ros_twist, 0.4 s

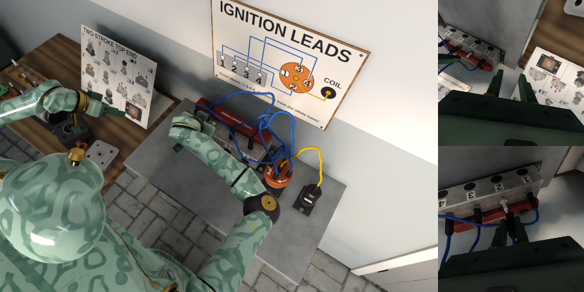R 586 76 179, 67 18 -72, -11 98 14, 17. L 434 336 208, 58 -27 -77, 3 95 -31, 33. Base. Camera 166 -280 948, 41 30 -86, 57 -82 -1

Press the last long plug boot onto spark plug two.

right_twist: {linear: {x: 0.079, y: 0.004, z: -0.024}, angular: {x: -0.32, y: -0.14, z: 0.01}}
right_gripper: {position: 0.000}
left_twist: {linear: {x: 0.000, y: 0.001, z: 0.000}, angular: {x: 0.00, y: 0.00, z: 0.00}}
left_gripper: {position: 0.033}
cmd_vel: {linear: {x: 0.000, y: 0.000}, angular: {z: 0.000}}
